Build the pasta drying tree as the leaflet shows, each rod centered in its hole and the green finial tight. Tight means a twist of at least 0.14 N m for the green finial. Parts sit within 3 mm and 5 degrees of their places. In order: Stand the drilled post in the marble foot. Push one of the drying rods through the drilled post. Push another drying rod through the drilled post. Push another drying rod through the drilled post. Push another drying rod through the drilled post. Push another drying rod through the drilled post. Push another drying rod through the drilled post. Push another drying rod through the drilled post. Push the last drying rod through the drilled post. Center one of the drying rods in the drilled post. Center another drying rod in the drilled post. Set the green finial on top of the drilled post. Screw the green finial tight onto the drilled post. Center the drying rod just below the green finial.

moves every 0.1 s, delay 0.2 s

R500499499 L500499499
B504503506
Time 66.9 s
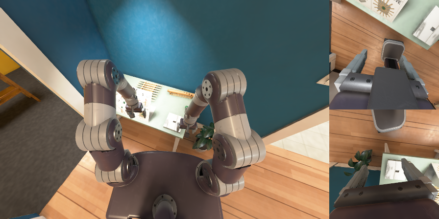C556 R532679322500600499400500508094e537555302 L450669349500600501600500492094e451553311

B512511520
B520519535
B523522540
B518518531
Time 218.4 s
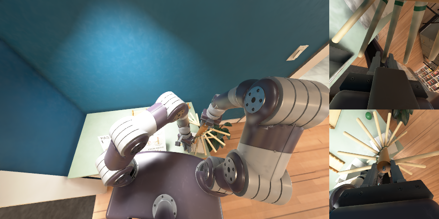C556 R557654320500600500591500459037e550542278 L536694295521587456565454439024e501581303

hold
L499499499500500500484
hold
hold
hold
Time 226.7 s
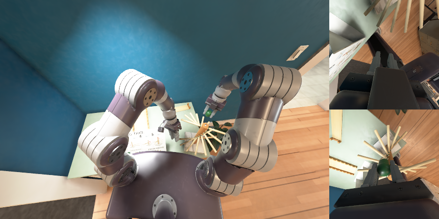C556 R564650338487598485580501440034e557548295 L513663304522587456564453440024e478555299

R483490469
R490505483
R496510494
R499508499
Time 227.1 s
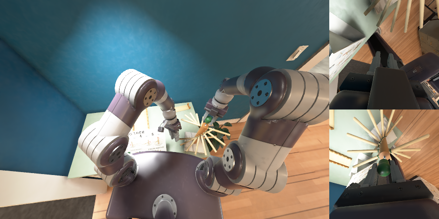C556 R557640321488598484582500442034e552539279 L514663304522587456564453439024e478555300

R499504499
R499501499
hold
R499499499
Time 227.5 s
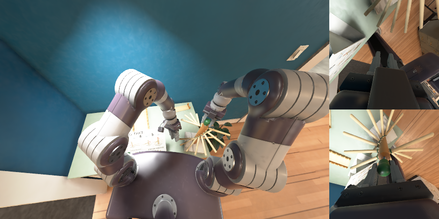C556 R556644319488598483582500442034e552540280 L513663304522587456565453440024e478555299

hold
hold
R501502499
R503504498
R502504499
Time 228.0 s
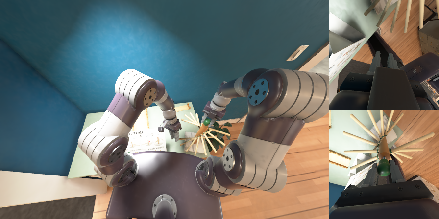C556 R556644320488598483582500442034e552540280 L514663304522587456565453439024e478555299

R500503499
R499502499
R499501499
R499501499
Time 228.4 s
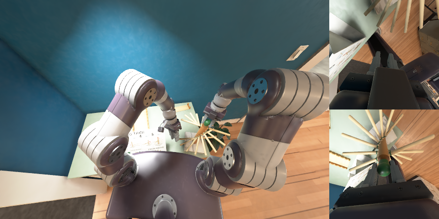C556 R557646320488598483582500442034e552541281 L514663304522587456565453439024e478555299

R499502498
R499502498
R499501499
hold
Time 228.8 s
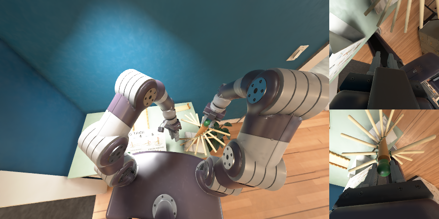C556 R557647320488598483582500442034e553541282 L514663304522587456565453439024e478555299

R499500499
hold
hold
hold
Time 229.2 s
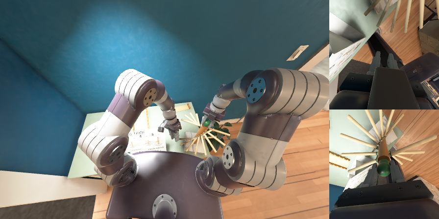C556 R557648320488598483582500442034e553541282 L514663304522587456565453439024e478555299

R499501499500500501500
R499502499
R500502499
hold
hold
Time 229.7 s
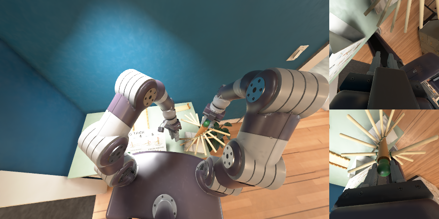C556 R557649320487598483582501442034e553542283 L514663304522587456565453439024e478555299

R499500499
R499500499500500500510
hold
hold
